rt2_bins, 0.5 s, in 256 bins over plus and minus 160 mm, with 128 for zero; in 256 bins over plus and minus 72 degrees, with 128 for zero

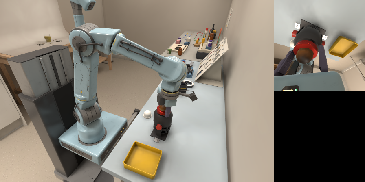R 475 29 133, 0 0 -100, 60 -80 0, 72. Camera 567 -453 538, -36 77 -53, 90 43 0

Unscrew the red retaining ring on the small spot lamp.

0 126 131 128 128 128 129 143
